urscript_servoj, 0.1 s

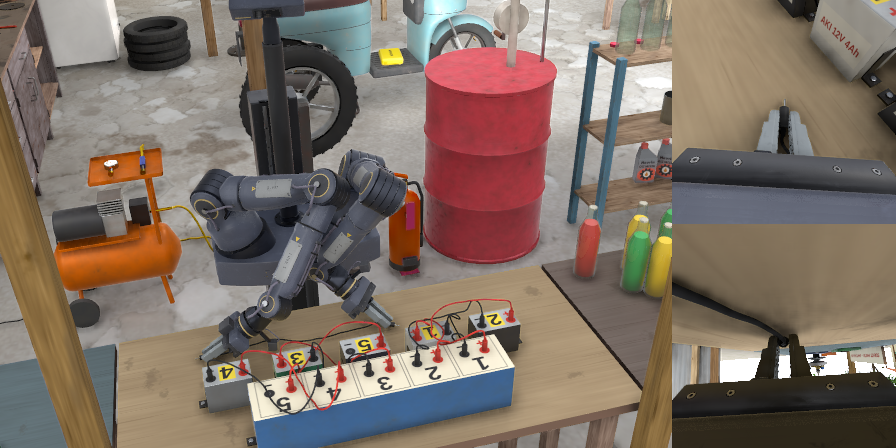R joints -55 94 -55 112 -1 33 -55, 357 -288 15, -9 -81 -57, 99 -11 0, 11. L joints -12 74 14 126 -103 85 5, 358 180 16, 42 64 -64, 84 -54 1, 11. Torso joints 552. Base. Camera 1856 -227 1282, -83 16 -53, 22 97 -5
servoj([-0.9559, 1.6432, -0.9602, 1.9511, -0.0251, 0.5728, -0.9524]) # right
rq_move(229) # right
servoj([-0.2029, 1.2831, 0.2493, 2.1908, -1.7932, 1.4815, 0.0831]) # left
rq_move(229) # left
set_torso([0.552])
set_base([0.000, 0.000, 0.0000])

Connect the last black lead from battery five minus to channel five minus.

servoj([-0.9759, 1.6065, -0.9787, 1.9758, -0.0106, 0.5741, -0.9883]) # right
rq_move(255) # right
servoj([-0.1994, 1.2334, 0.2733, 2.2120, -1.7723, 1.4706, 0.0560]) # left
rq_move(255) # left
set_torso([0.551])
set_base([0.000, 0.000, -0.0002])
